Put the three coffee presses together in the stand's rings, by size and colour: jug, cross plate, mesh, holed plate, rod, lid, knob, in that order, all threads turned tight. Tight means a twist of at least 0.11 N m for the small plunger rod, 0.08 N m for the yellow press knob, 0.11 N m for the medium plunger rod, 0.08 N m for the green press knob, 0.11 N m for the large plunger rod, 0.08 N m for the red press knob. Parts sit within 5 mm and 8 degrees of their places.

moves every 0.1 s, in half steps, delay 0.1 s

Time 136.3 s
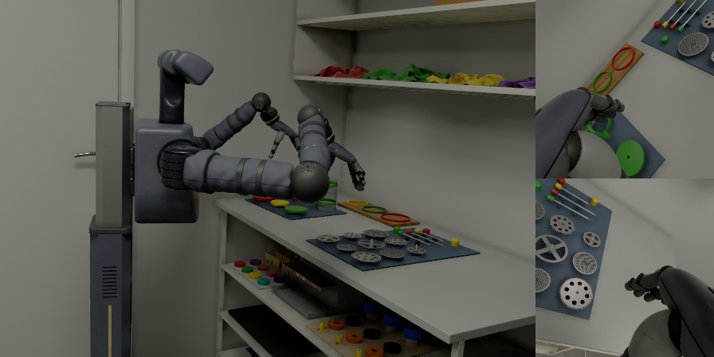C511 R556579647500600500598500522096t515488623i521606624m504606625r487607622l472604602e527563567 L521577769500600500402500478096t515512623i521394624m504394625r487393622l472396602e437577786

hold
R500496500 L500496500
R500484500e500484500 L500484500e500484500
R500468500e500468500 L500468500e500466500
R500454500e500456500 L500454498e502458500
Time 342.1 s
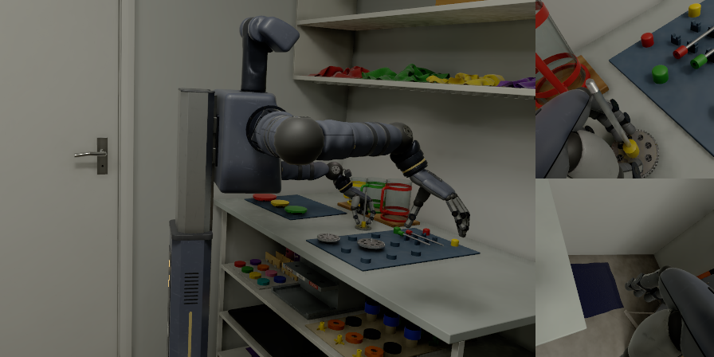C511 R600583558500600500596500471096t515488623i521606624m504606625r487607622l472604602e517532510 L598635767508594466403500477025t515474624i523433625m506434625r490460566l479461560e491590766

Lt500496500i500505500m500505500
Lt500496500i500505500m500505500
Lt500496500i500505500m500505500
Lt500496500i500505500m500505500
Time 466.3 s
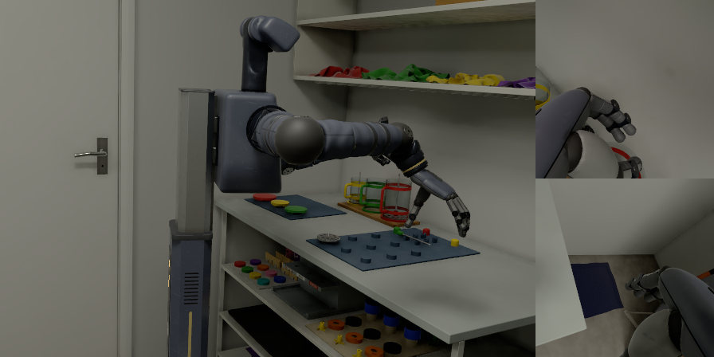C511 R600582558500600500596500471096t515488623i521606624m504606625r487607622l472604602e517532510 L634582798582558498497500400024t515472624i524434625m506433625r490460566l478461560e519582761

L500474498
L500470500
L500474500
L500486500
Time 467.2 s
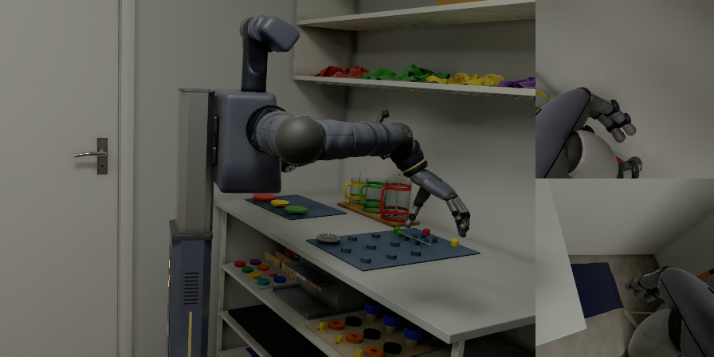C511 R600583558500600500596500471096t515488623i521606624m504606625r487607622l472604602e517532510 L634575798582558498497500400024t515472624i524434625m506433625r490460566l478461560e520580762

Le518528465
L500500500e524534455
Le528530452
Le529526448
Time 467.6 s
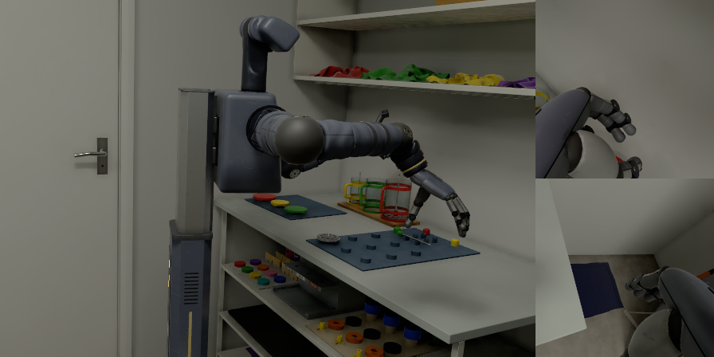C511 R600583558500600500596500471096t515488623i521606624m504606625r487607622l472604602e517532510 L634575798582558497497500400024t515472624i524434625m506433625r490460566l478461560e524584756

Le530522446
Le531518447
Le520512464
L500500500
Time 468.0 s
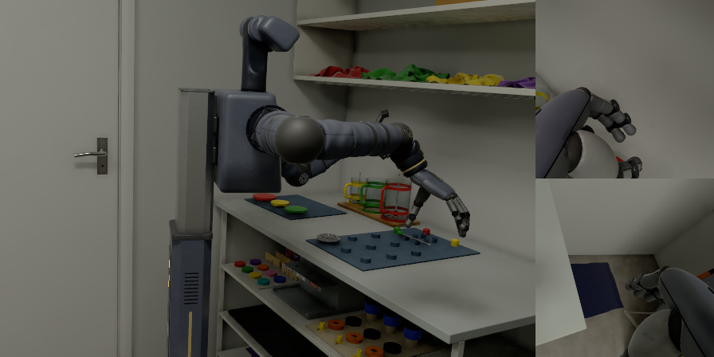C511 R600583558500600500596500471096t515488623i521606624m504606625r487607622l472604602e517532510 L634575798582558497497500400024t515472624i524434625m506433625r490460566l478461560e530589745

hold
hold
L499506488504506509500
L499516471507512521500
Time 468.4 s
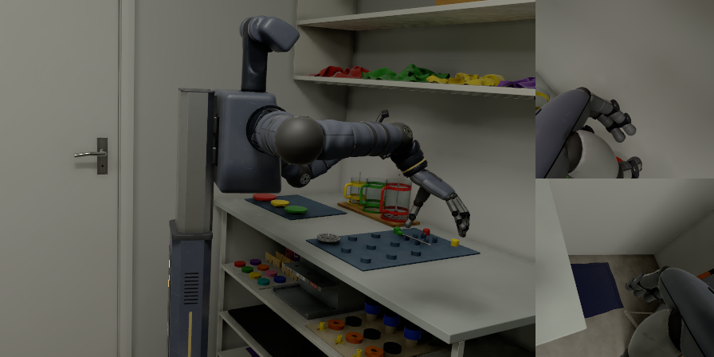C511 R600582558500600500596500471096t515488623i521606624m504606625r487607622l472604602e517532510 L634576798581558497496500400024t515472624i524434625m506433625r490460566l478461560e531590743

L498524457512516532500
L498530447516522539500
L498534439517526547500
L498536433518528551500
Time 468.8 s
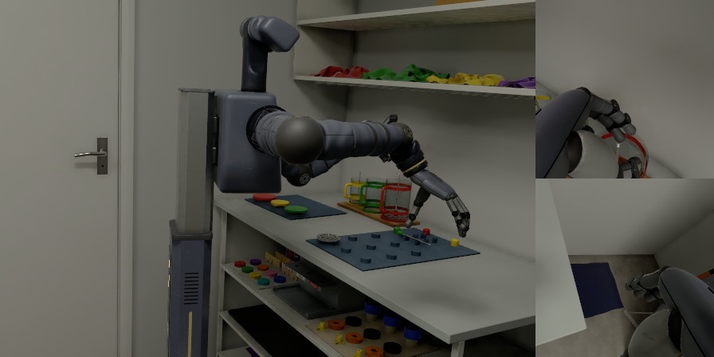C511 R600583558500600500596500471096t515488623i521606624m504606625r487607622l472604602e517532510 L633582787563578494481507402024t515472624i524434625m506433625r490460566l478461560e532589744

L498540431520528551500
L499542428522526550500
L499542428524526550500
L499544426528526547500
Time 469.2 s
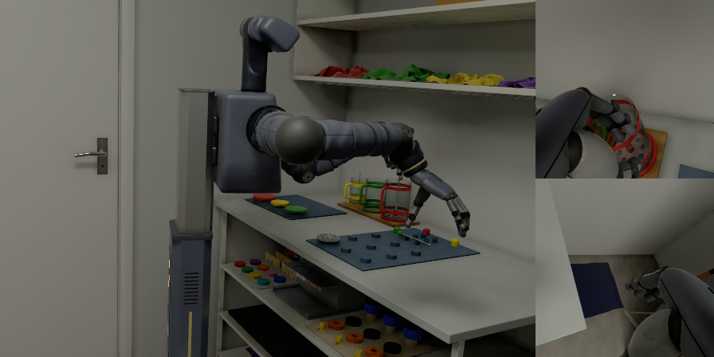C511 R600583558500600500596500471096t515488623i521606624m504606625r487607622l472604602e517532510 L632592772527596498459510409024t515472624i524434625m506433625r490460566l478461560e536586743

L496546425531528544500
L496546425533528544500
L496546425536528541500
L496548425538528538500
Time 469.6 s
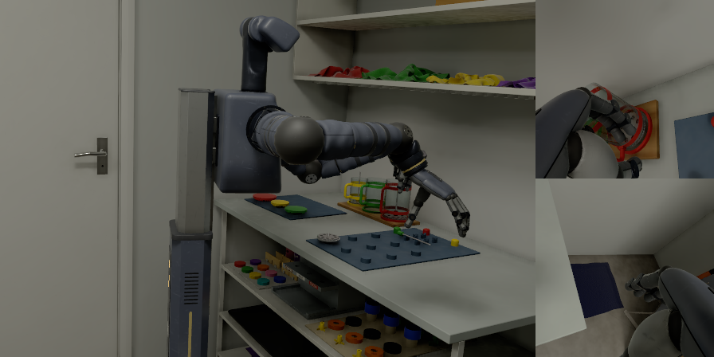C511 R600583558500600500596500471096t515488623i521606624m504606625r487607622l472604602e517532510 L630602757495598519437512423024t515472624i524434625m506433625r490460566l478461560e541585737

L495550425539526536500
L495550427539526534500
L494546433536526530500
L494540442531522528500
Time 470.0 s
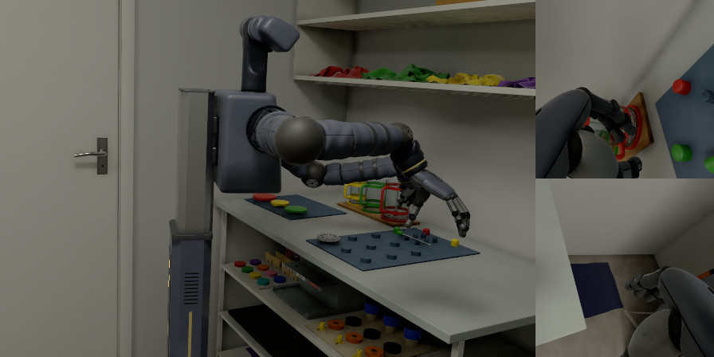C511 R600583558500600500596500471096t515488623i521606624m504606625r487607622l472604602e517532510 L629612742477584550420513442024t515472624i524434625m506433625r490460566l478461560e544586729

L494530456524516521500
L497520470515510513500
L499512486508506506500e503496495
hold
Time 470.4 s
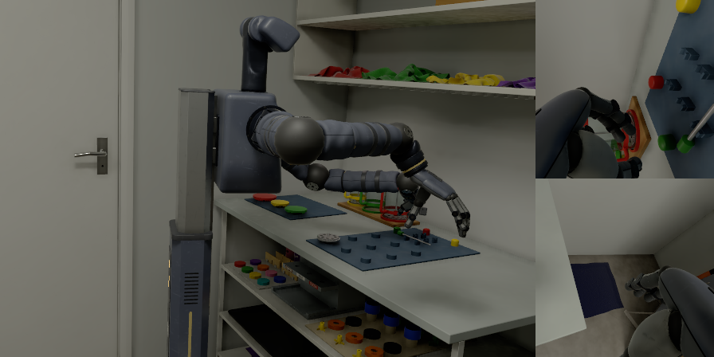C511 R600583558500600500596500471096t515488623i521606624m504606625r487607622l472604602e517532510 L628617733472571565412509453024t515472624i524434625m506433625r490460566l478461560e545587722

hold
hold
L496518499500498500500
L493536497
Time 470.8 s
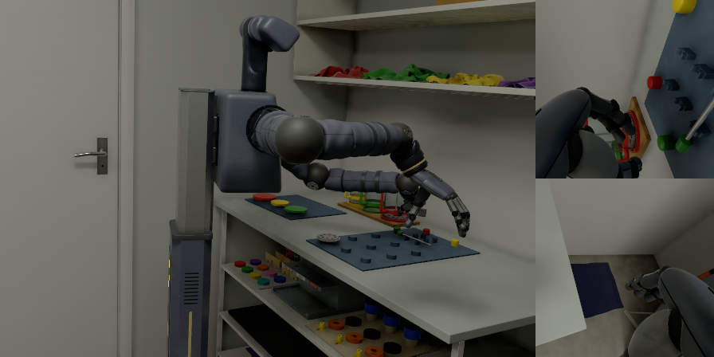C511 R600583558500600500596500471096t515488623i521606624m504606625r487607622l472604602e517532510 L628618734472571565412509453024t515472624i524434625m506433625r490460566l478461560e546587723

L495548497500498500500
L498552500
L500552500
L500546500
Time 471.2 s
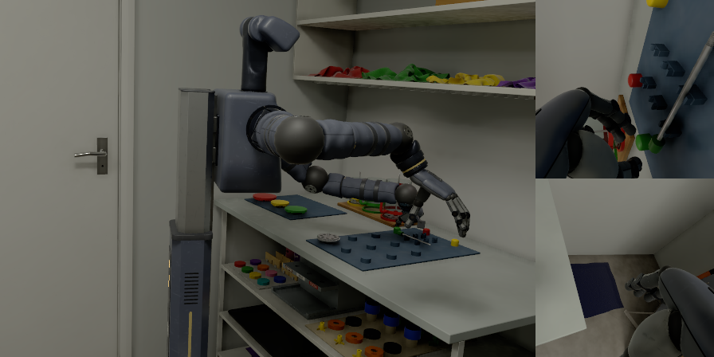C511 R600583558500600500596500471096t515488623i521606624m504606625r487607622l472604602e517532510 L627628733471570565413509452024t515472624i524434625m506433625r490460566l478461560e544589720

L500538500
L500528500
L500514500
hold
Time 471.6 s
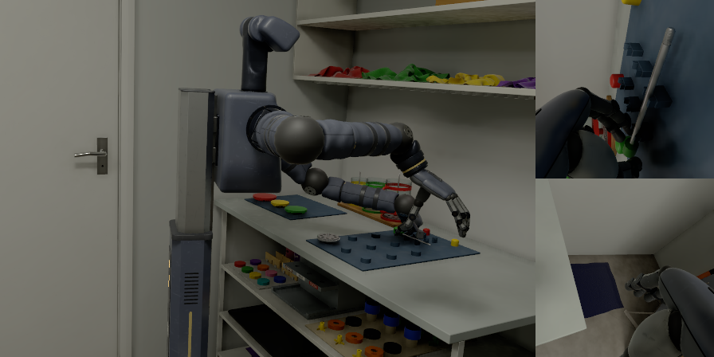C511 R600583558500600500596500471096t515488623i521606624m504606625r487607622l472604602e517532510 L627636733471570565413509452024t515472624i524434625m506433625r490460566l478461560e544590717

hold
Lt500496500i500504500m500504500
Li500505500
Lt500496500i500505500m500505500
Lt500496500i500505500m500505500
